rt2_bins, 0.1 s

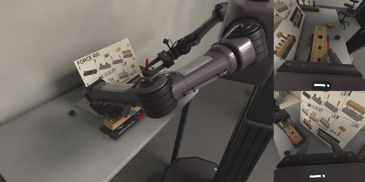R 439 -119 158, 67 47 -58, 57 -82 0, 70. L 458 155 66, -23 -77 -60, -96 28 0, 64. Base. Camera 165 864 684, 28 -78 -55, -93 -37 5

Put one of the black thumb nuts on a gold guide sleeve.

0 128 128 128 128 128 128 92 128 129 130 128 128 128 107 128 128 128
